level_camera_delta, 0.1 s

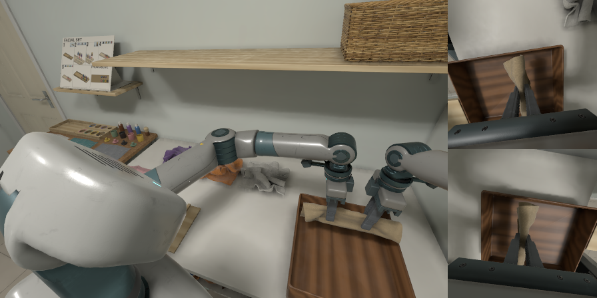R 409 584 428, -8 100 3, -36 0 -93, 15. L 313 584 465, 8 100 -3, 36 0 93, 14. Base. Camera 1533, -4 54 84, 100 7 0

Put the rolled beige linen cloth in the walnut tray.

R499504499500500500495 L500504499500500500496 B500500500
